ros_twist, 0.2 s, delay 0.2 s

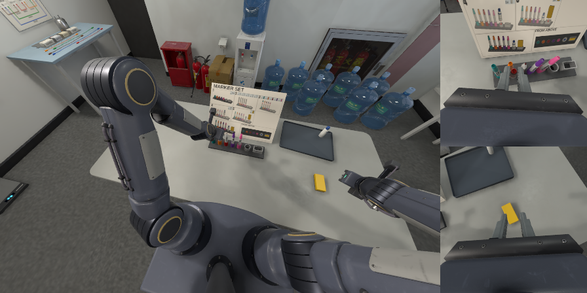R 372 -425 207, 57 -23 -79, -37 -93 0, 25. L 521 145 166, 66 -14 -74, -21 -98 0, 14. Base. Head 14 56. Camera 41 17 760, 54 14 -83, 24 -97 0

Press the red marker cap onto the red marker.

right_twist: {linear: {x: 0.000, y: 0.000, z: 0.000}, angular: {x: 0.00, y: 0.00, z: 0.00}}
right_gripper: {position: 0.025}
left_twist: {linear: {x: -0.004, y: -0.012, z: -0.003}, angular: {x: 0.00, y: 0.00, z: 0.00}}
left_gripper: {position: 0.000}
cmd_vel: {linear: {x: 0.000, y: 0.000}, angular: {z: 0.00}}
head: {pan: 0.00, tilt: 0.00}
